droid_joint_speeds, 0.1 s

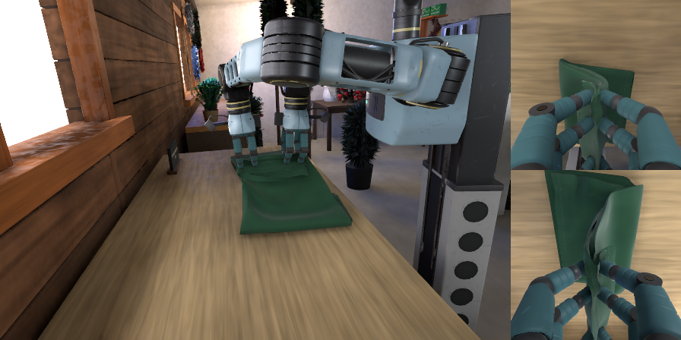R joints 92 11 -89 113 88 -91 -1, 329 48 167, 7 1 -100, -22 98 0, 3, tips 19 -11 129, 19 8 128, -19 7 128, -19 -9 128. L joints 104 29 -103 98 -75 83 -11, 449 74 168, -7 -2 -100, 21 -98 1, 4, tips 18 11 129, 19 -9 128, -19 -9 128, -19 8 128. Torso joints 682. Base. Camera 315 873 412, 13 -94 -31, -99 -12 -6

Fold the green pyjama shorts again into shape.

[0.00, -0.02, 0.00, -0.01, 0.00, 0.00, 0.01, 1.00, 0.000, 0.000, 0.000, 0.000, 0.000, 0.000, 0.000, 0.000, 0.000, 0.000, 0.000, 0.000, 0.00, 0.02, 0.00, 0.02, 0.00, 0.00, 0.00, 1.00, 0.000, 0.000, 0.000, 0.000, 0.000, 0.000, 0.000, 0.000, 0.000, 0.000, 0.000, 0.000, 0.000, 0.000, 0.000, 0.00]
